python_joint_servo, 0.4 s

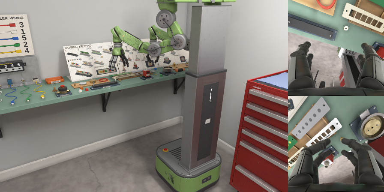R joints -37 -8 74 47 120 149 -77, 434 73 971, 1 1 -100, -59 -80 -1, 27, tips 18 -21 146, 18 22 146, -18 22 146, -18 -22 146. L joints 40 -33 91 59 70 -160 138, 356 428 987, -1 0 -100, 29 -96 0, 126, tips 18 74 147, 18 -74 147, -18 -74 147, -18 74 147. Torso joints 747. Base. Camera -1140 1091 1407, 80 -47 -38, -51 -86 -1
right.servo_j([-0.651, -0.131, 1.297, 0.819, 2.088, 2.594, -1.339])
right.gripper.move(0.027)
right.move_thumb(0.018, -0.021, 0.146)
right.move_index(0.018, 0.022, 0.146)
right.move_middle(-0.018, 0.022, 0.146)
right.move_ring(-0.018, -0.022, 0.146)
left.servo_j([0.694, -0.577, 1.592, 1.023, 1.225, -2.789, 2.400])
left.gripper.move(0.126)
left.move_thumb(0.018, 0.074, 0.147)
left.move_index(0.018, -0.074, 0.147)
left.move_middle(-0.018, -0.074, 0.147)
left.move_ring(-0.018, 0.074, 0.147)
torso.move(0.747)
base.move(0.000, 0.000, 0.000)

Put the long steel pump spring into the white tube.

right.servo_j([-0.392, -0.094, 1.228, 0.861, 2.035, 2.646, -1.013])
right.gripper.move(0.000)
right.move_thumb(0.018, -0.005, 0.141)
right.move_index(0.018, -0.001, 0.138)
right.move_middle(-0.018, 0.000, 0.138)
right.move_ring(-0.018, 0.001, 0.138)
left.servo_j([0.694, -0.575, 1.584, 1.029, 1.221, -2.786, 2.396])
torso.move(0.749)
